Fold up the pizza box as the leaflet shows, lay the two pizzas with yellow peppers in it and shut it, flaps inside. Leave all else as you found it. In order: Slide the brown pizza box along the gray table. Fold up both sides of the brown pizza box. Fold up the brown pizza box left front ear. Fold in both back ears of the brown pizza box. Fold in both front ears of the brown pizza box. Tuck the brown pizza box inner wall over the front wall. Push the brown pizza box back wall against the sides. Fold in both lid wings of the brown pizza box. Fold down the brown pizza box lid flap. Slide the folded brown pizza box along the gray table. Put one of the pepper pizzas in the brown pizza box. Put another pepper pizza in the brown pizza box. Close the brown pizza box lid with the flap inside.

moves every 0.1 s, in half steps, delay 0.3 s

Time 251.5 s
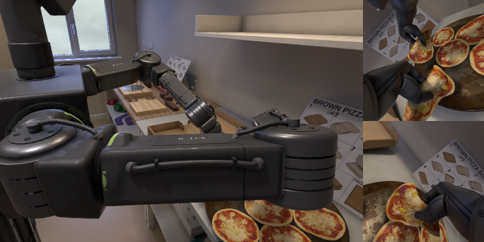C523 R570600394501600500573499568008t512521605i520541605m506542606r492534554l483533549e534538309 L537605408500600501400500497008t512483605i520462604m505462606r492466554l482467549e467534458

R399496474498454501500e493494454 L453484524500536500500
R400500475499454503500e493498461 L449494521500538500500
R420502481499464503500e495498474 L459498515500528500500
R452502489 L477500508500516500500
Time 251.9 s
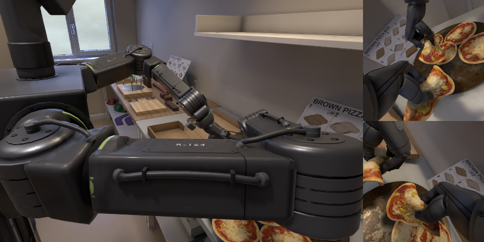C523 R553598390501600500552500585008t512521605i520541605m506542606r492534554l483533549e533536298 L531600412500600500402500519008t512483605i520462604m505462606r492466554l482467549e458529465

hold
hold
hold
hold
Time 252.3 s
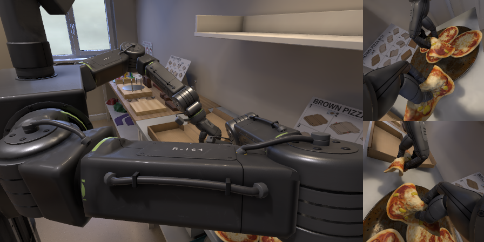C523 R541598387500600500535500594008t512521605i520541605m506542606r492534554l483533549e532535292 L525599415501600500406501534008t512483605i520462604m505462606r492466554l482467549e451527469

B500503500
B500511500
B500522500
B500534500
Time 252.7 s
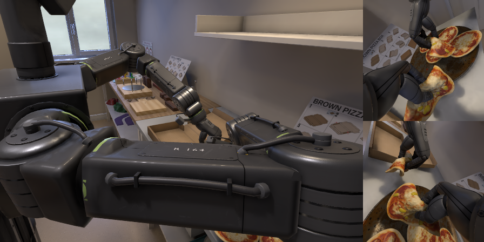C523 R541598387500600500535500594008t512521605i520541605m506542606r492534554l483533549e532535292 L525599415500600500406500534008t512483605i520462604m505462606r492466554l482467549e451527470

B500543500
B500551500
B500557500
B500563500
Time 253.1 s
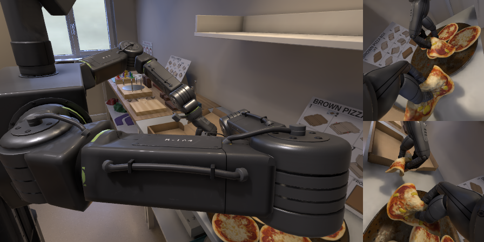C523 R537598396500600500535500594008t512521605i520541605m506542606r492534554l483533549e528535300 L521599424500600500406500534008t512483605i520462604m505462606r492466554l482467549e447527477

B500566500
B500568500
B500567500
B500565500
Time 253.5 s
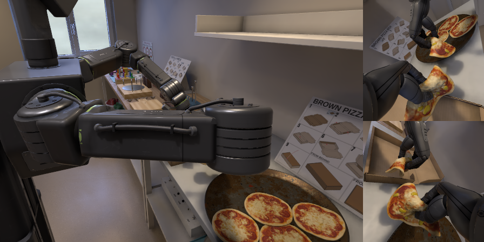C523 R527598418500600500535500594008t512521605i520541605m506542606r492534554l483533549e519535321 L511599446500600500406500534008t512483605i520462604m505462606r492466554l482467549e438527498

B500561500
B500555500
B499548500
B499540501
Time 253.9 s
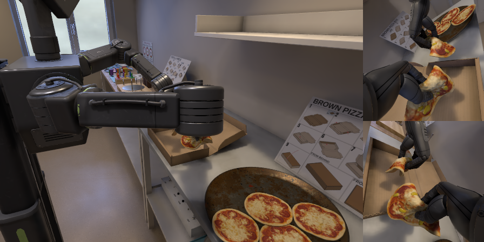C523 R515598444500600499535501594008t512521605i520541605m506542606r492534554l483533549e507535346 L499599472501600500406501534008t512483605i520462604m505462606r492466554l482467549e426527523

B500530500
B501519500
B500508500
hold
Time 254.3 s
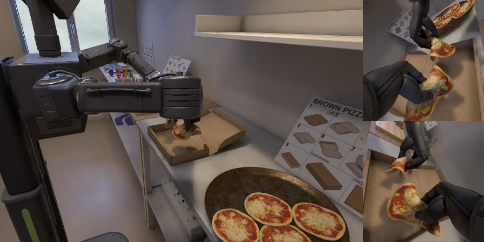C523 R507598462500600499535501594008t512521605i520541605m506542606r492534554l483533549e498535365 L491599490501600500406501534008t512483605i520462604m505462606r492466554l482467549e418527542

hold
hold
hold
hold
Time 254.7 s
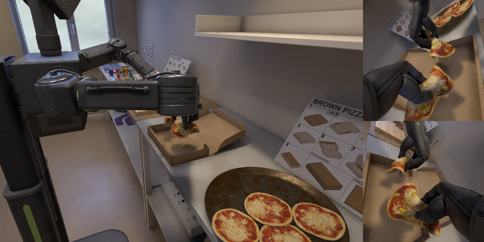C523 R506598464500600500535500594008t512521605i520541605m506542606r492534554l483533549e496535369 L490599492500600500406500534008t512483605i520462604m505462606r492466554l482467549e416527547

hold
hold
hold
R493526497 L494524499
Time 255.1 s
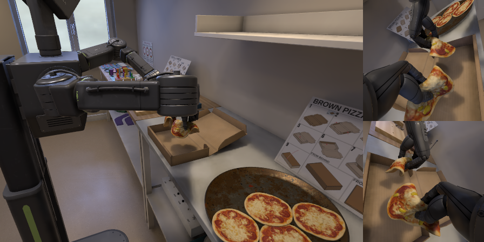C523 R506598464500600500535500594008t512521605i520541605m506542606r492534554l483533549e496535369 L490599492501600500406501534008t512483605i520462604m505462606r492466554l482467549e415527547

R490556499 L492552498
R490580499 L491574501
R493584500 L494578499
R494574499 L494570499
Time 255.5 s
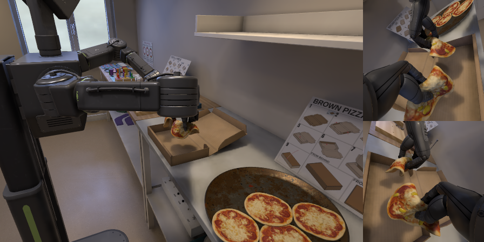C523 R505602464500600500535500594007t512521605i520541605m506542606r492534554l483533549e497537370 L489603492500600500406500534008t512483605i520462604m505462606r492466554l482467549e416529547

R496562498502498499500 L496560498
R496548498 L496546498
R496536498e500518507 L497534499
R497522499 L497520499
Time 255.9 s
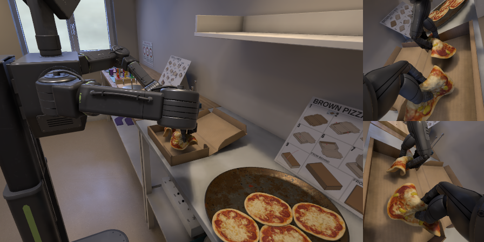C523 R505614464500600500535501594007t512521605i520541605m506542606r492534554l483533549e497544371 L489614492500600500406500534008t512483605i520462604m505462606r492466554l482467549e417536547

hold
hold
hold
hold
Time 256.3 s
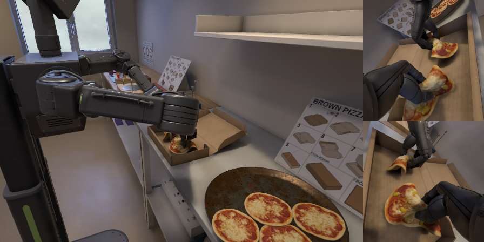C523 R504620464500600500534500594007t512521605i520541605m506542606r492534554l483533549e497548372 L489620492501600500406501534008t512483605i520462604m505462606r492466554l482467549e418541547

hold
hold
R498500501
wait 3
Rt501505499i500499499 Li500499500m500500499
Rt501496501i502510502m500510502 Lt500504501i503488504m501488503r500500501l500501501
Rt501480501i504531503m500532503r500500501 Lt500518501i504467505m501465504
Rt501470498i500540501m500541500l500500501 Lt501526499i501452501m501452500
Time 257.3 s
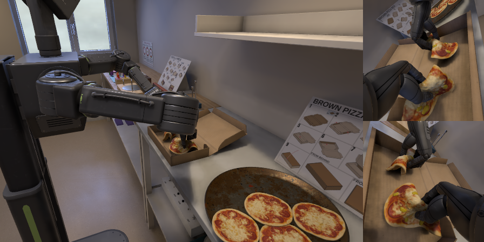C523 R505620464500600500534500594007t512521605i520541605m506542606r492534554l483533549e497548373 L489620492500600500406500534008t512483605i520462604m505462606r492466554l482467549e418542547

Rt501471496i499538497m499538497 Lt501524497i499462499m499462497r500500501
Ri497523496 Lt501513497i498474495m498477495
Rt500493498i498511497 Li497490497
hold
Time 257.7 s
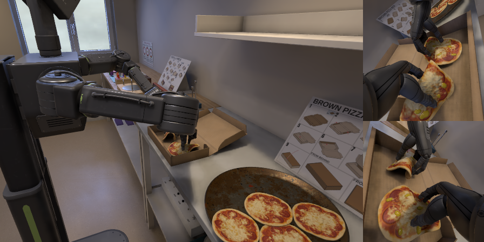C523 R505620464500600500534500594071t513496605i522579607m506580608r492534555l482533550e497548373 L489620492500600500406500534073t513505605i522421607m507419608r492466555l482468550e418542547

Lm500499500
Li500499500
hold
hold
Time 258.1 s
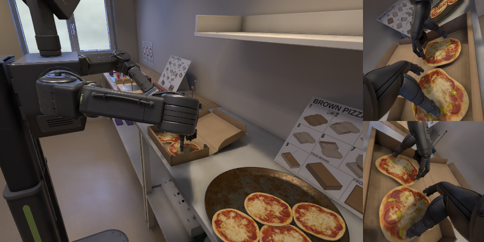C523 R505620464500600500534500594081t513489603i520589604m505589605r492534555l482533550e497548373 L489620492500600500406500534080t513510603i520411604m505410605r492466555l482468550e418542547

hold
hold
R497494499 L499494498e508486497
R497470499e499498503 L499472498e503472498
R499444498e501468494 L499444498
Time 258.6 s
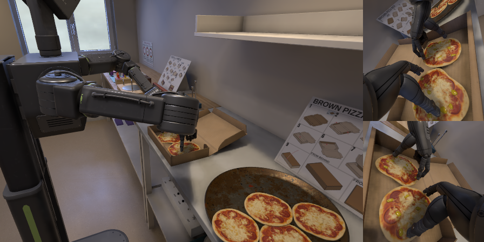C523 R505620464500600500534500594081t513489603i520589604m505589605r492534555l482533550e497548373 L489620492500600500406501534080t513511603i520411604m505410605r492466555l482468550e418542547

R499424498e502452492 L497424499
R499422498 L497422499
R496444498 L497444499
L499470498
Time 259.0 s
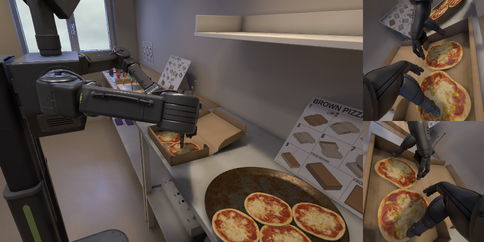C523 R505615464500600500534500594081t513489603i520589604m505589605r492534555l482533550e497546372 L489615492501600500406501534080t513511603i520411604m505410605r492466555l482468550e418538547

R497490499 L499490498501502502500
hold
hold
hold
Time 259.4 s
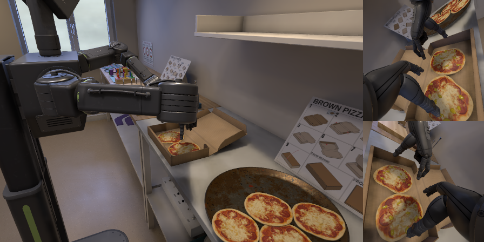C523 R504606464500600500534500594081t513489603i520589604m505589605r492534555l482533550e497540370 L489606492501600500406501534080t513511603i520411604m505410605r492466555l482468550e416531547

hold
hold
hold
hold
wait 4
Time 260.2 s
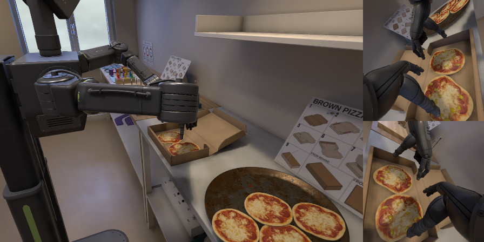C523 R505606464500600500534500594081t513489603i520589604m505589605r492534555l482533550e497539370 L489606492500600500406500534080t513511603i520411604m505410605r492466555l482468550e416531547

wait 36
Rt501502501
Rt519514503i500505498m500504500r500500502
Rt543538495i501519490m499513497r499502520l500500508
Rt549563479i502526482m499525493r495530544l496510528
Rt528576463i502525480m498532484r493574534l488542536
Rt495567461i501515487m499523487r494581511l482564518
Rt481542475m499510492r498560488l486559498
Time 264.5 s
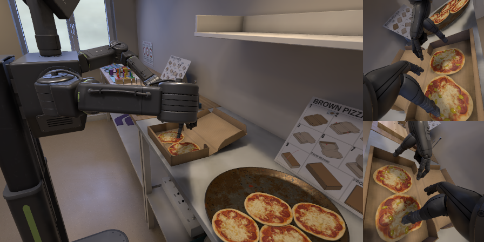C523 R505606464500600500534500594077t542509604i521599600m505597604r492533566l483532554e497539370 L489606492500600500406500534080t513511603i520411604m505410605r492466555l482468550e416531547

Rt485518489i500504496m500507493l492535485
Rt493506496i500502497r500508493l500510492
R507500493501500497500t497503498i500502497r500504495l501505494 L496500493502502496500
R537500473502494492500 L487504477508512490500
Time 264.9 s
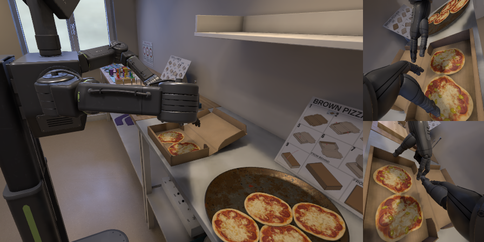C523 R505606464500600500534500594025t552583564i522618585m504624591r485615589l466595580e497539370 L489606492500600500406500534080t513511603i520411604m505410605r492466555l482468550e416531547

R566500451502490484500t498501500i501503496r500503497l501503497 L480508458515524483500
R586500438504486481500l500501500 L475510447520530480500
R593502434505484478500e487494456 L473508441522534476500
R596504434505484478500l500501500e488492464 L471508442522532476500
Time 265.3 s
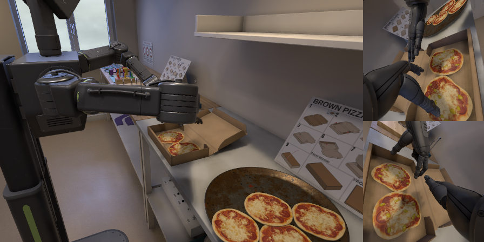C523 R508606462503600501532499595024t547588562i522618584m504629586r485621583l466602572e497539369 L488606491503600503407502538080t513511603i520411604m505410605r492466555l482468550e416531547

R595508437502484477500 L472510444522534476500
R597510440502486477500 L472510444522534476500
R597514443502486477500r500500499l500501499 L474510446521534477500
R597520443503486476500e498518494 L471510445521532477500e525522483
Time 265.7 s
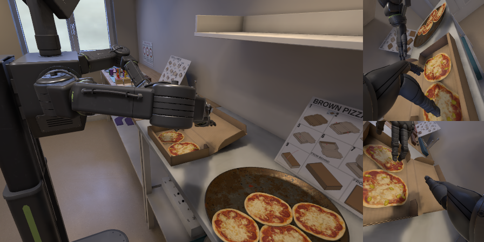C523 R524607451514599504523493597024t546587562i523619584m504629586r485622582l466603572e494538361 L484608481518597514417508556080t513511603i520411604m505410605r492466555l482468550e418535546

R597526448503484476500r499500500e497550495 L471510445521532477500
R599534454503484476500 L471510445522532476500
R596546463502484477500r500500501 L472512447522534476500
R588560480502484477500 L474510446522534476500
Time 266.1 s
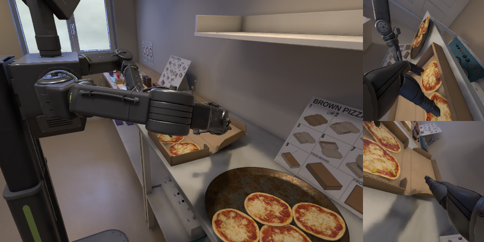C523 R542610442526596507513489599024t546587562i523619583m504629586r485622581l466604571e493540357 L480610472535591521431510572080t513511603i520411604m505410605r492466555l482468550e422540544

R569566495503486479500 L475510452519530478500
R540550502502490484500r500501498 L482506469512520485500
L488502486
hold
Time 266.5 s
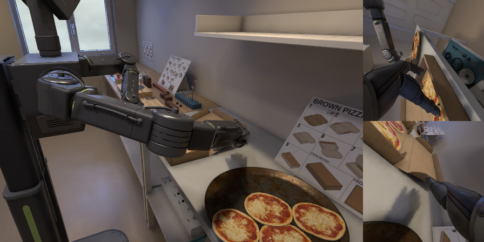C523 R559618436537592512502486599024t546587562i523619583m504629586r485622582l466604570e493553359 L476611463552582524448508585080t513511603i520411604m505410605r492466555l482468550e427544540

R495498503r500501499
hold
hold
Rr500502498
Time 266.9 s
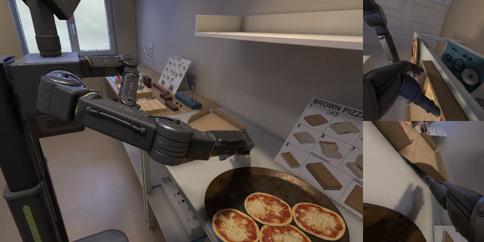C523 R563623436541590514498486599024t546587562i523619583m504629586r485621583l466604570e492561364 L475612460558578523454507589080t513511603i520411604m505410605r492466555l482468550e429547538

R497498502 L499500503
R497496502
hold
R497496502
L498500501
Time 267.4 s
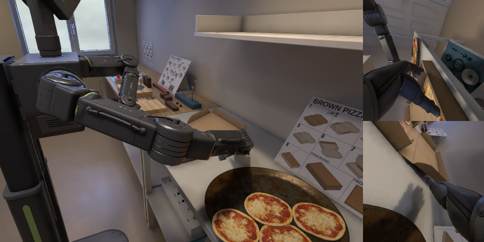C523 R563623436542590514498486599024t546587562i523619583m504629586r485622581l466604570e492561364 L475612460558578523454508589080t513511603i520411604m505410605r492466555l482468550e429547538

hold
R496500501
R495524503 L497510499
R496556508 L497524499
R494562523500496500500 L498536501e503522493
